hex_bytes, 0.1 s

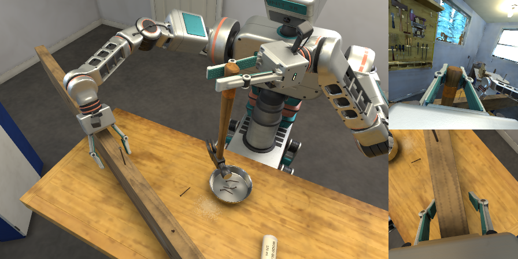R -269 720 544, 26 91 -33, -79 0 -62, 89. L 56 312 439, -93 -2 -38, -38 0 93, 32. Camera 825, 1 73 68, 100 -1 0

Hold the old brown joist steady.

80280483080080080061F8107E381281B8047FAFF8
